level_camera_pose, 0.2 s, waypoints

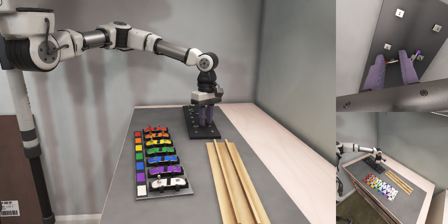R 138 336 894, 0 100 0, -83 0 -56, 24. Base. Camera 375, -1 31 95, 100 2 0
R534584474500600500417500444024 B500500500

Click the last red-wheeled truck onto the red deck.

R534580474500600500420500439000
